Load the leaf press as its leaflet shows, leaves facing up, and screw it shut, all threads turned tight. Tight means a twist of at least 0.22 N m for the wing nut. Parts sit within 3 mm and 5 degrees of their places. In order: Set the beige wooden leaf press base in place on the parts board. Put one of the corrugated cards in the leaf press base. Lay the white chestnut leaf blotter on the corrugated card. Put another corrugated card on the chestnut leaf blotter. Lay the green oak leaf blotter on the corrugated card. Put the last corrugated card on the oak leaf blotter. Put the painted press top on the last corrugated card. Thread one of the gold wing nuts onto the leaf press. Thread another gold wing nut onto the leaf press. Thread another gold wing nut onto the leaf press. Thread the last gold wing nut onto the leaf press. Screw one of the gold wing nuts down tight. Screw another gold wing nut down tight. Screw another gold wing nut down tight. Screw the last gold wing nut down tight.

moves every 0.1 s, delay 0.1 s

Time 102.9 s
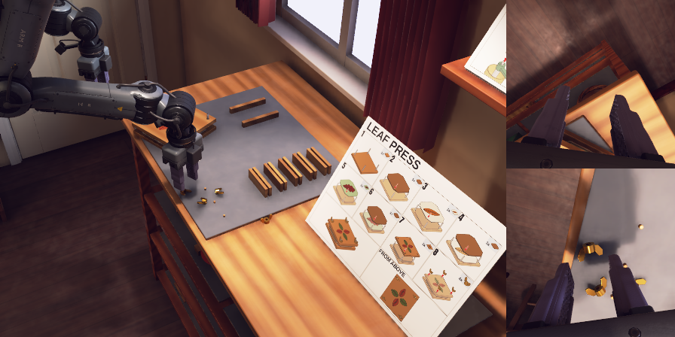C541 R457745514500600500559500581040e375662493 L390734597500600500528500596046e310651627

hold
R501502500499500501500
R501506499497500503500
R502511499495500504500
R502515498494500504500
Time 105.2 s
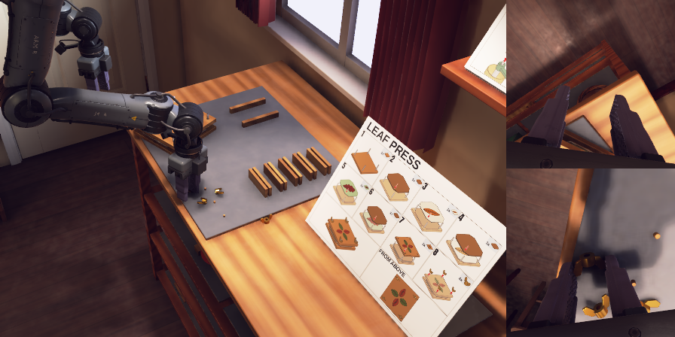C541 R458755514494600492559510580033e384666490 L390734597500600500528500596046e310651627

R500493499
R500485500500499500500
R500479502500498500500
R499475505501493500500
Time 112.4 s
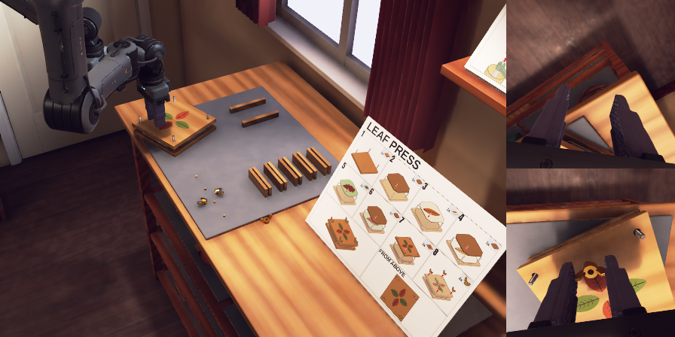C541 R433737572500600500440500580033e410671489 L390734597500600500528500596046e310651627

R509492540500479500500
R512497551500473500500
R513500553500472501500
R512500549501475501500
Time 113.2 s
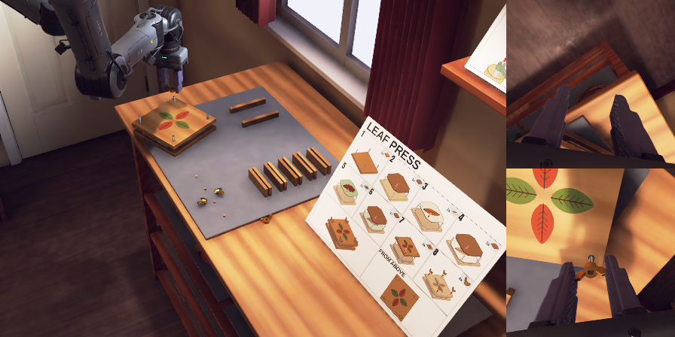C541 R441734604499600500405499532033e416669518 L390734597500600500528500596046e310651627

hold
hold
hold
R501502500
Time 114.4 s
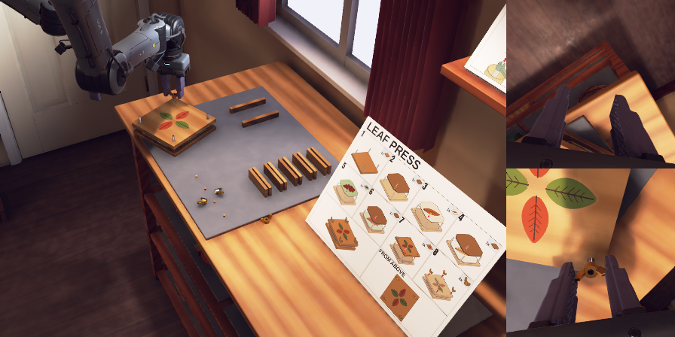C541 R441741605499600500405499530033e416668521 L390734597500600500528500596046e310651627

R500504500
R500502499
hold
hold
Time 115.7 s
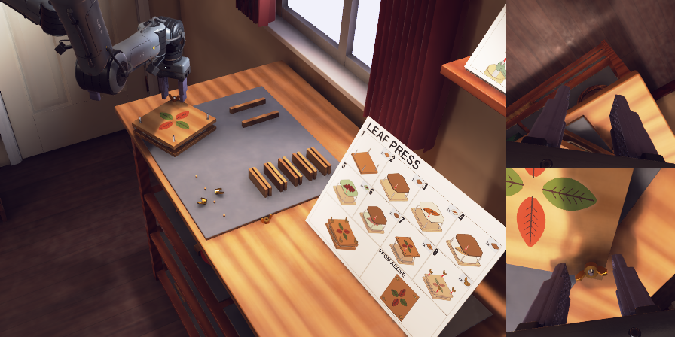C541 R441743605499600500405499530047e416668521 L390734597500600500528500596046e310651627

R501484498500501500500
R504485491500503500500
R508491481500506500500
R514496469500510500500
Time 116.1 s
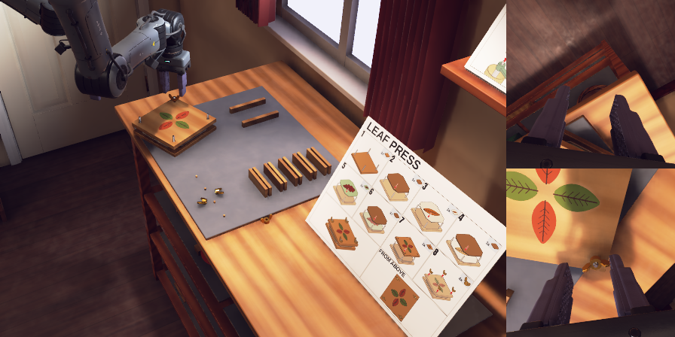C541 R443736603499600500406499533042e416669518 L390734597500600500528500596046e310651627

R518499458499514500500
R521500450499516500500
R523501447500517500500
R523501447500518500500
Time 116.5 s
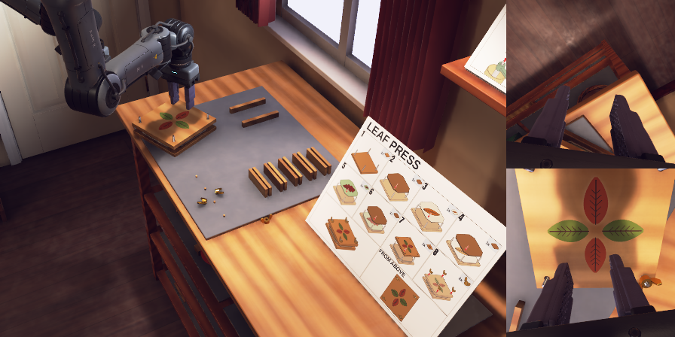C541 R451736583499600500415499552042e414671504 L390734597500600500528500596046e310651626

R523501447500518500500
R523501447499517500500
R523500447499517500500
R523500448500518500500
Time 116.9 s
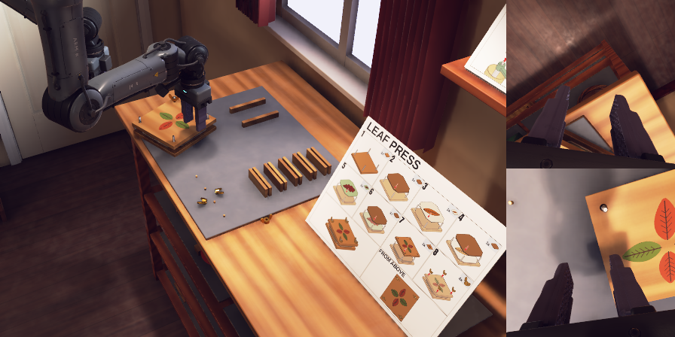C541 R461736560499600500432499573042e407671491 L390734597500600500528500596046e310651626

R522501447500518499500
R523500447499517499500
R523500447499517500500
R522502451499516500500
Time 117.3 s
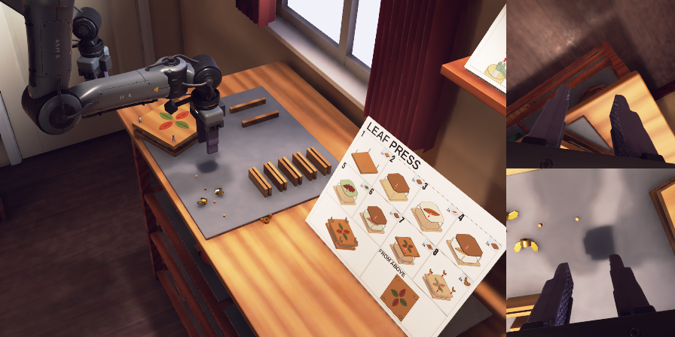C541 R472736536500600500454499589042e397669488 L390734597500600500528500596046e310651626

R519507456499515500500
R515512466500512500500
R510519478500507500500
R505520489499503500500
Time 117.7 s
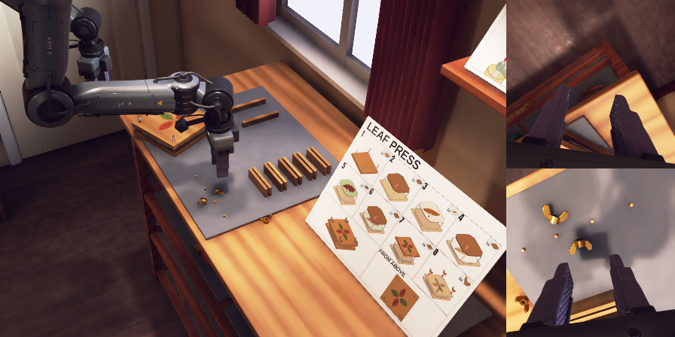C541 R479741518499600501474499596042e394669496 L390734597500600500528500596046e310651627

R502515496
R501509500
hold
hold
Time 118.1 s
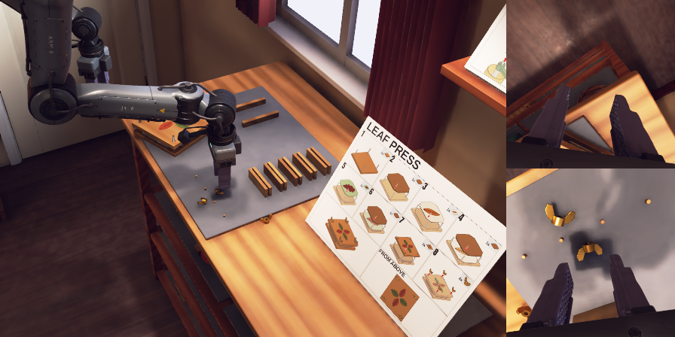C541 R480746517499600500475500597042e395669497 L390734597500600500528500596046e310651627

hold
hold
R500502500499501499500
R500505499497501498500
R500511498494501498500
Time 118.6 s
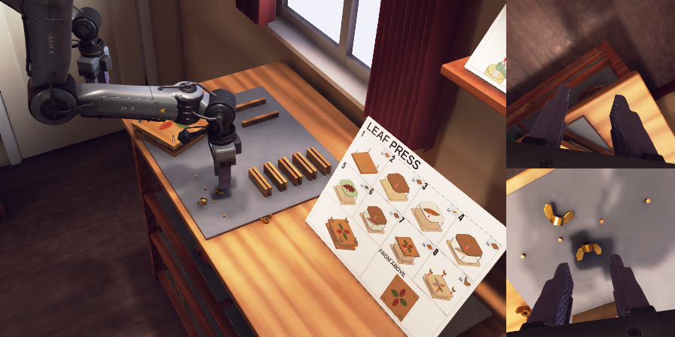C541 R480746517500600499475501597042e395669496 L390734597500600500528500596046e310651627

R500515499493501498500
R501516499495501498500
R500515500
R500511500
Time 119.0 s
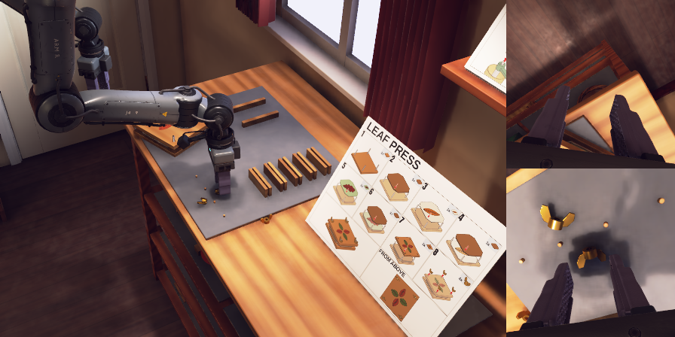C541 R480752516503600490477510597042e399670491 L390734597500600500528500596046e310651627

R500507500500500500500
hold
hold
R500502500500500500497
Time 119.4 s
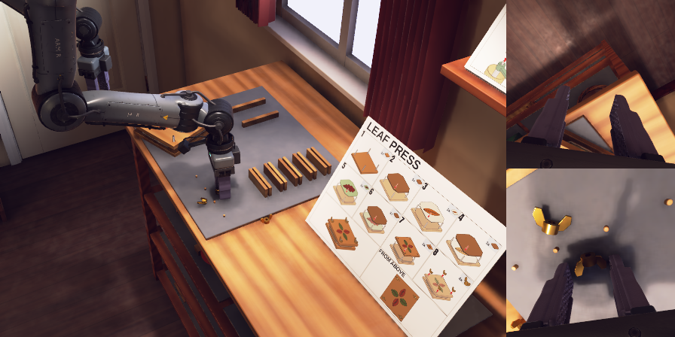C541 R480755516503599490477510597042e400670492 L390734597500600500528500596046e310651627

hold
hold
hold
R500501499499500500497
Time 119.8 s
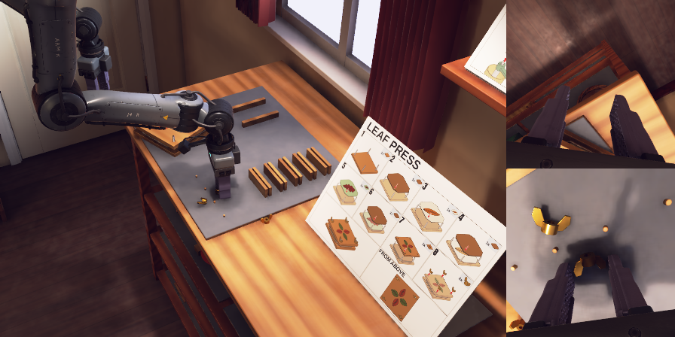C541 R480755516502600491477510597039e400670492 L390734597500600500528500596046e310651627

hold
R500501499499500500497
hold
R500501499500500500497
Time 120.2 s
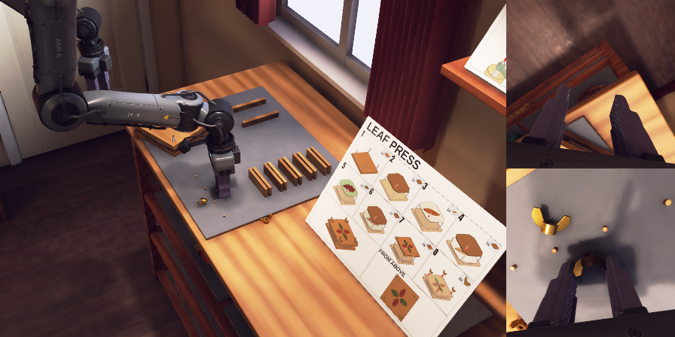C541 R480755517502599490476510597034e400670492 L390734597500600500528500596046e310651627

hold
hold
hold
Re502500492
Re503499485
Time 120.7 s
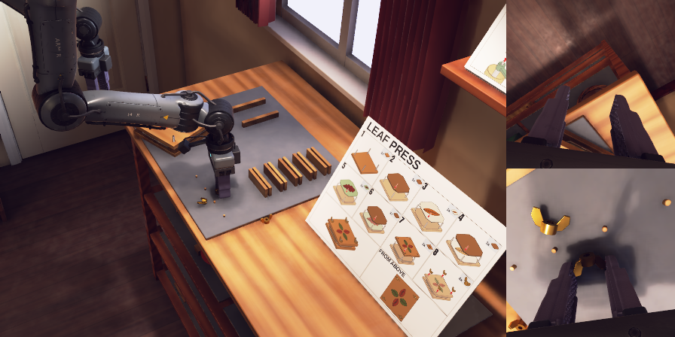C541 R480755517502600491476510597033e400670492 L390734597500600500528500596046e310651627

Re504499483
Re505499484
Re506498484
Re508498484
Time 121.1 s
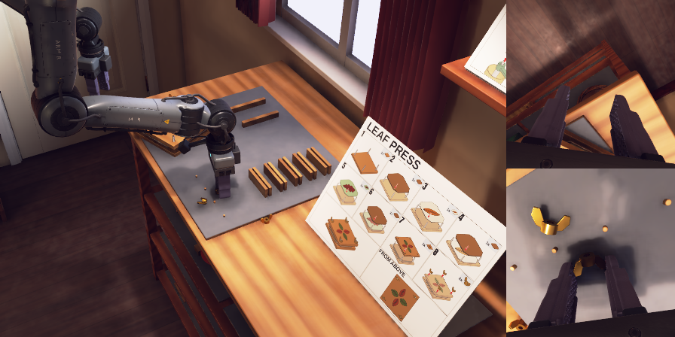C541 R480755517502600491477510597033e401670486 L390734597500600500528500596046e310652627

R500500499
R500497499
R499492500
R499484500
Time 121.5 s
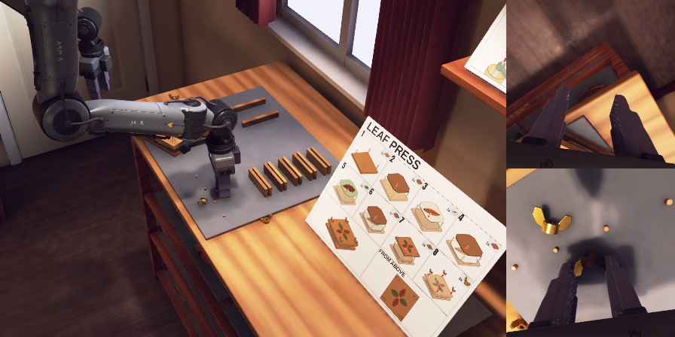C541 R480755516502600490477510597033e403669482 L390734597500600500528500596046e310652627

R499477501500499500500
R497473506501497500500
R493473511504494499500
R488478517507491497500
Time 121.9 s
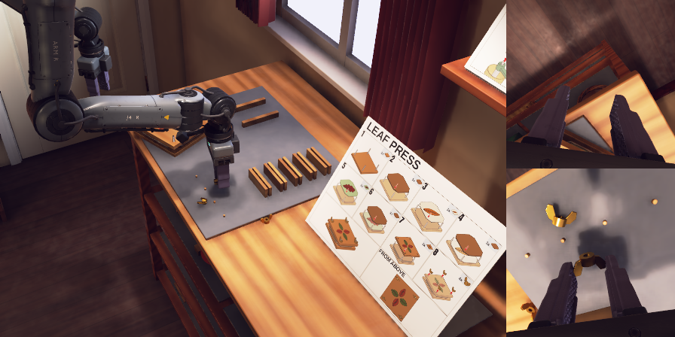C541 R479745517503600491475509596033e400669482 L390734597500600500528500596046e310652627

R483484523510489495500
R478490529514488491500e462490505
R474494533518488487500e461485493
R471496536520488483500e462479478
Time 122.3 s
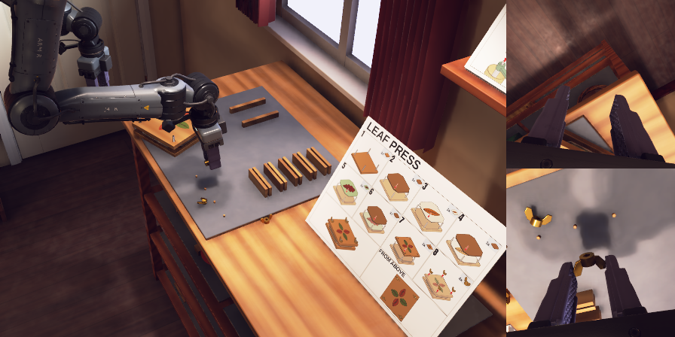C541 R472738527511599507460498592033e386666484 L390734597500600500528500596046e310652627

R470496538521488480500e464476473
R469496538520489478500e467475478 Le498500493
R469496538520490476500e471477485
R469497537519491474500
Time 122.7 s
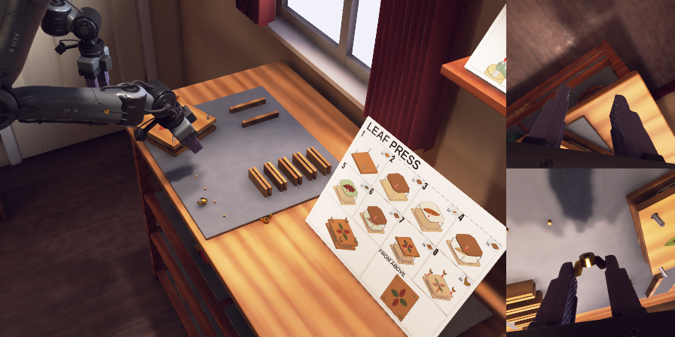C541 R459736543534586539442486580033e371656474 L390734597500600500528500596046e310652625

R468498536518492473500
R468498535517493473500
R469499533517494474500
R474501529516496476500
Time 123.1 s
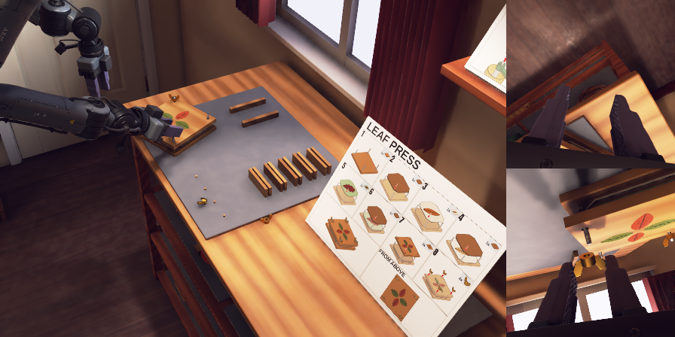C541 R446734559555554564428492568033e364651473 L390734597500600500528500596046e310652625

R479504523515498479500
R484508516514499484500
R489510511511500489500
R494511506507500493500
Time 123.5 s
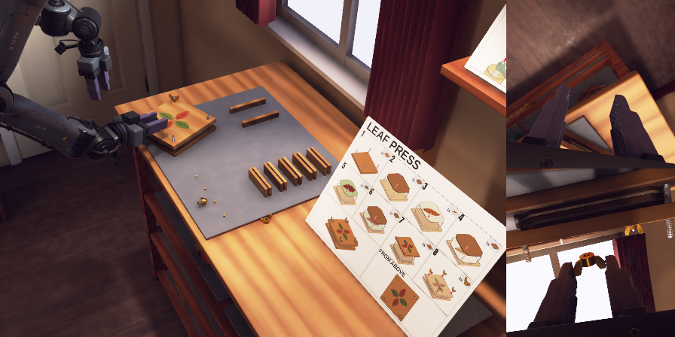C541 R436736569564519575424500565033e370657479 L390734597500600500528500596046e310652625

R497511502504499497500
R499508499502499499500
R500504500501500500515
hold
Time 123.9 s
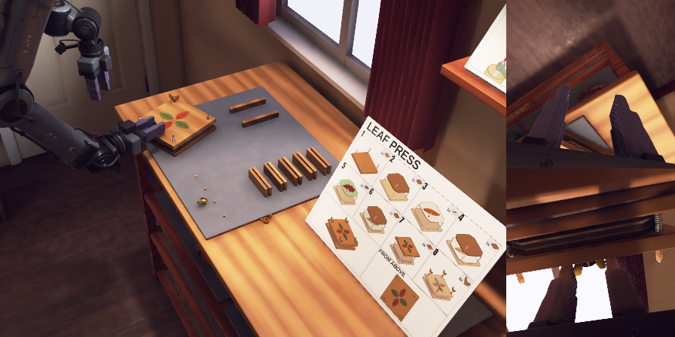C541 R434741571564508576423500564033e376661483 L390734597500600500528500596046e310652625

hold
R500501500499500500500
hold
hold
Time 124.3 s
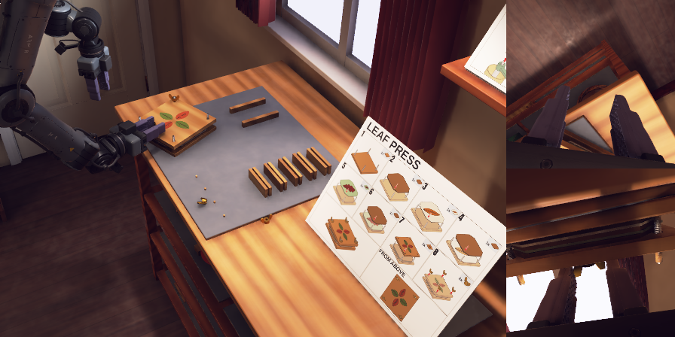C541 R434741571564508576424500565041e376661484 L390734597500600500528500596046e310652625

R500500500499500501500
R500500500497500504500
R500500500494500509500
R500500500488501515500
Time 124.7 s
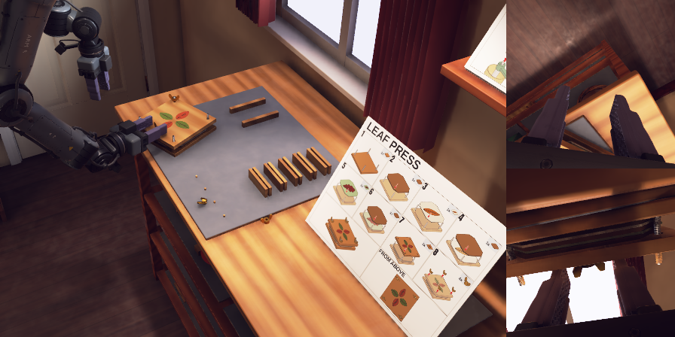C541 R434741571564512576424500565048e375660483 L390734597500600500528500596046e310652625

R500500499482502521500
R499500499478503527500
R500501499476504530500
R500502498474505530500e484492524
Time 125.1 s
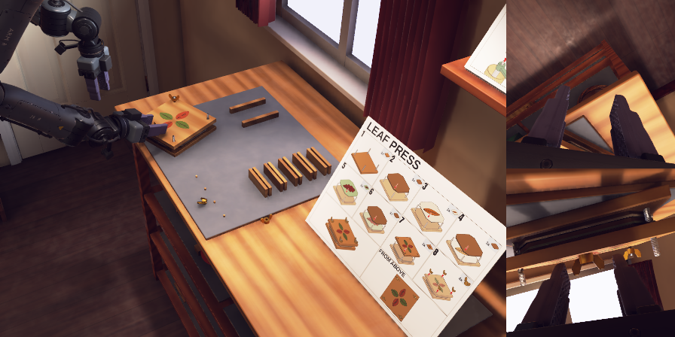C541 R434741571554555564428492568048e360651484 L390734597500600500528500596046e310652625

R499504498473506529500e504507522
R499505499473507529500e528524519
R499506499473507528500e545533525
R499506500475506525500e555534533
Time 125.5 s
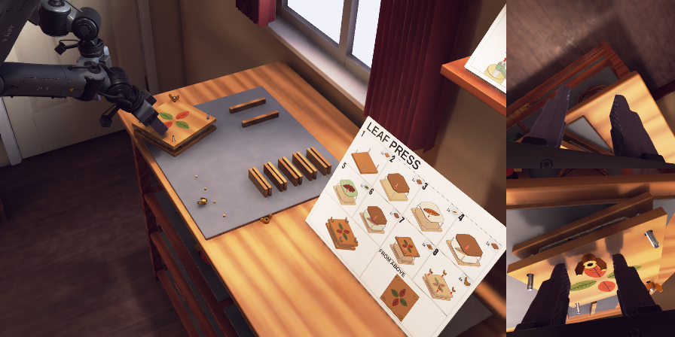C541 R434742570530589535437491577048e364655490 L390734597500600500528500596046e310652625

R498505501479505520500
R499503500485504513500
R500502499490503508500
hold
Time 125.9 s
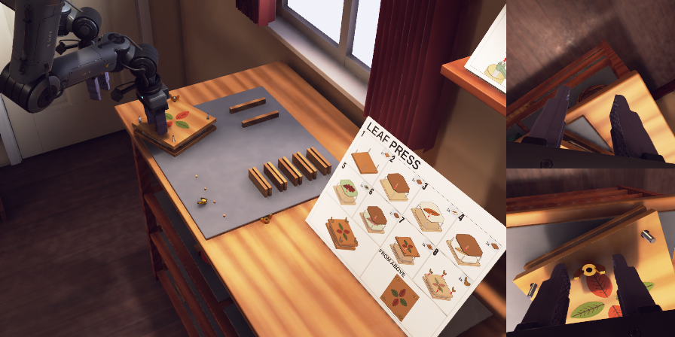C541 R433744570504600505446498584048e384666503 L390734597500600500528500596046e310652626

R502502499
hold
hold
hold
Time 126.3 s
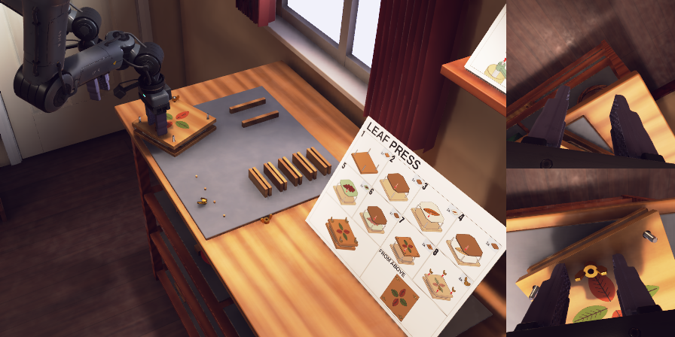C541 R433744570500600501447500585048e389667505 L390734597500600500528500596046e310652625

R500500500499500500460
R500500500499500500460
R500500500500499500460
R500500500
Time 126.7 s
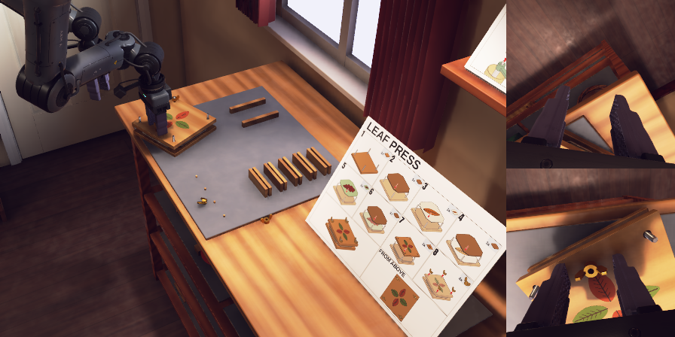C541 R433744570500600500447500585048e390668505 L390734597500600500528500596046e310652625

hold
R501500501500500500490
R500500500500500500490
R500497500500500500490
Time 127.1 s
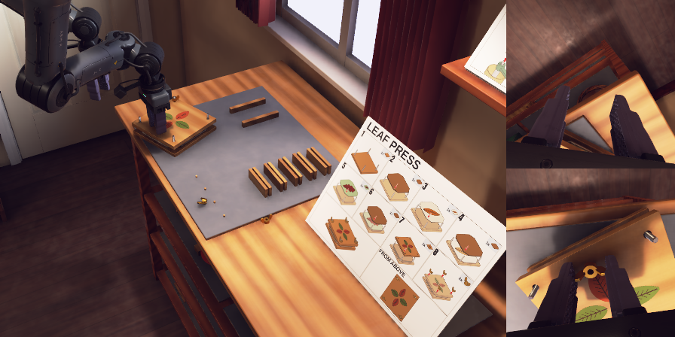C541 R433744570500600500446500584033e390668505 L390734597500600500528500596046e310652625

R500492500500500500490
R503484502500499500500e524506491
R506477503500497500500e550510484
R516479506500491500500e559509486
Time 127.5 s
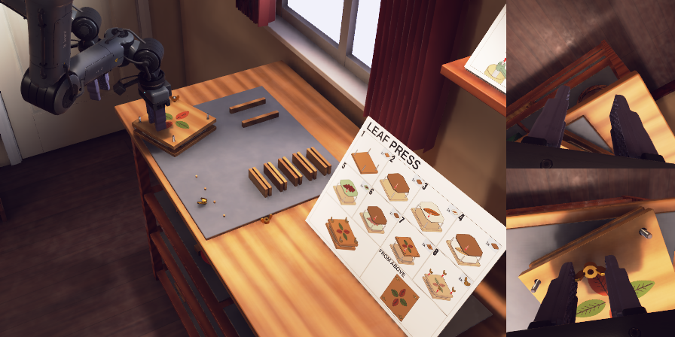C541 R433741570500600500445500584033e395669503 L390734597500600500528500596046e310652625

R528487510499484501500e546504494
R540493516499476501500e525500508
R550497520500471501500
R549500522500471501500
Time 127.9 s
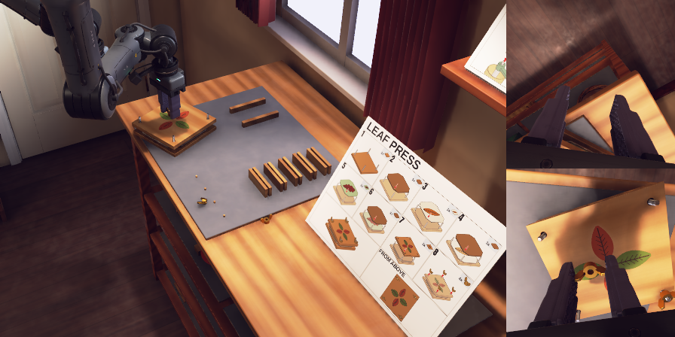C541 R445734575500600499427501569033e414671501 L390734597500600500528500596046e310652625

R546501520500473500500
R535501514501479499500
R522501509501486499500
R510501504500493500500
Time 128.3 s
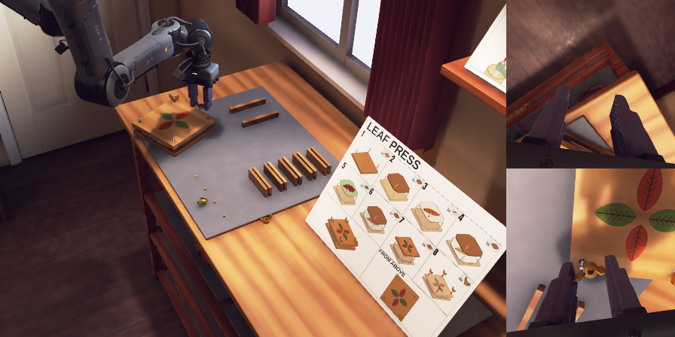C541 R464734583499600499407500536033e418670512 L390734597500600500528500596046e310652625

R504501502500498500500
hold
hold
R500501499
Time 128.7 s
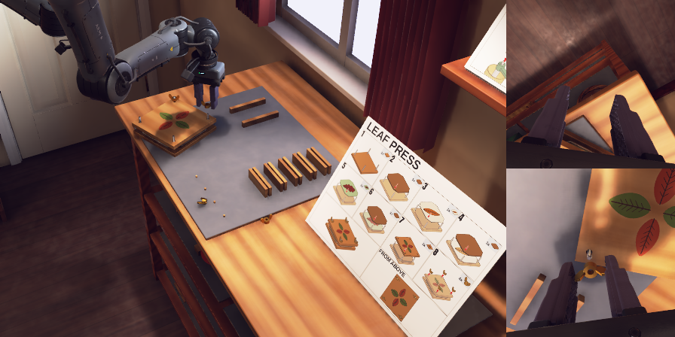C541 R467735584500600499405500530033e419669514 L390734597500600500528500596046e310652625

R500504498
R500507498
R500509499
R501510500
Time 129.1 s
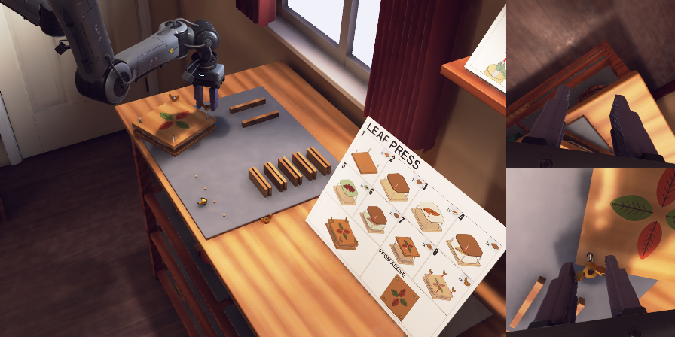C541 R467737583500600499405500530033e417669515 L390734597500600500528500596046e310652625

R500511500
R500511499
R500509500
R499507500
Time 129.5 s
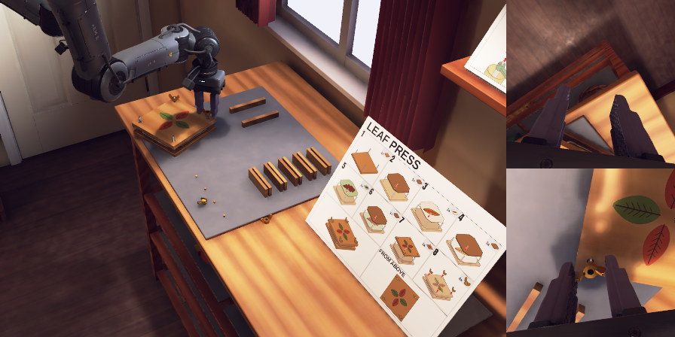C541 R467741583500600500405500530033e415669517 L390734597500600500528500596046e310652625

R500504500
R500502499
hold
hold
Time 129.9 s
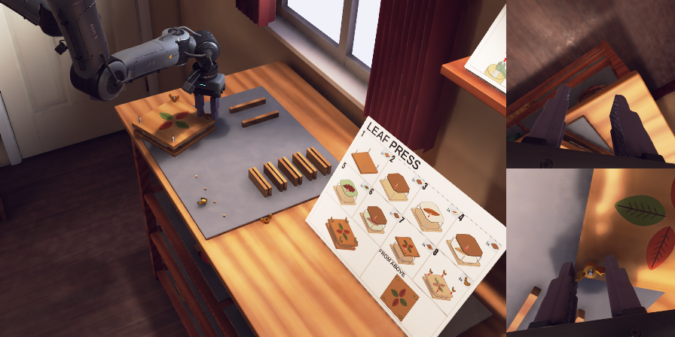C541 R467743583500600500405500530033e415669518 L390734597500600500528500596046e310652625

R500500500500500500514
hold
hold
hold
hold
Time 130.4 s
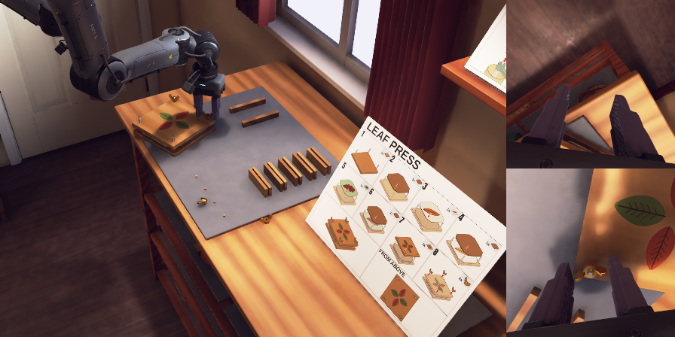C541 R467743583500600500405500530046e415669518 L390734597500600500528500596046e310652625

hold
R500498500
R500494500
R500489499500500500495
R500484498500499500500
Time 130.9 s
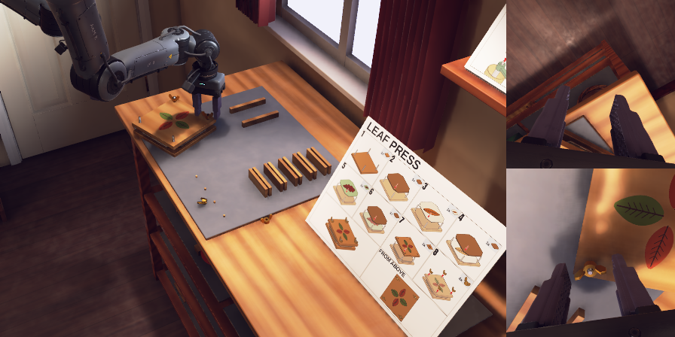C541 R467742583500600500405500530047e415669517 L390734597500600500528500596046e310652625

R500484491500494500500
R500490481500488500500
R499496469500482500500
R498499459500476500500
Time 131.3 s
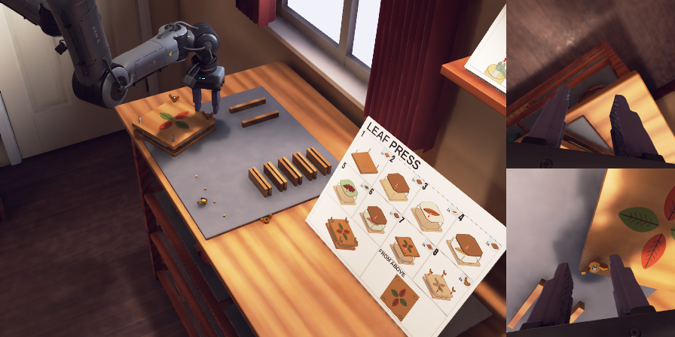C541 R467736579500600500402500521042e417670510 L390734597500600500528500596046e310652625

R499500452500471500500
R499500448500469501500
R498500448500468501500
R498501448500468500500
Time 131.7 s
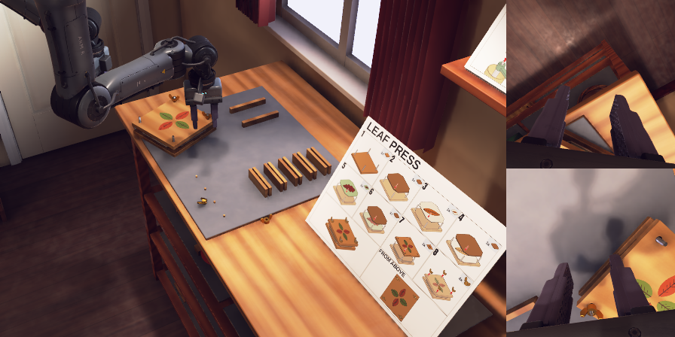C541 R467736559500600500402500479042e408671493 L390734597500600500528500596046e310652625

R499501448500469500500
R499500448500469500500
R499500448500469500500
R499500448500469500500
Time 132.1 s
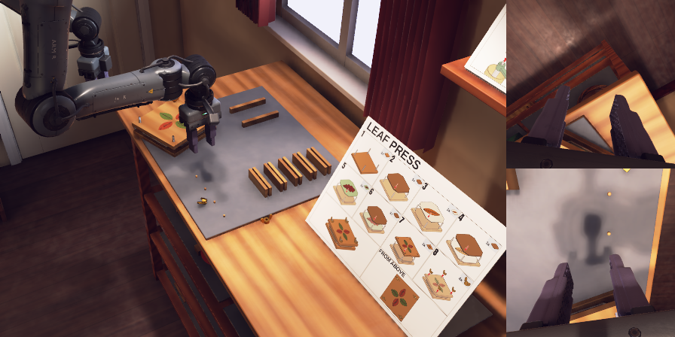C541 R466736536500600500423500436042e393668484 L390734597500600500528500596046e310652625

R499502451500470500500
R499506456500473500500
R499512465500479499500
R499518478499487500500e496499503
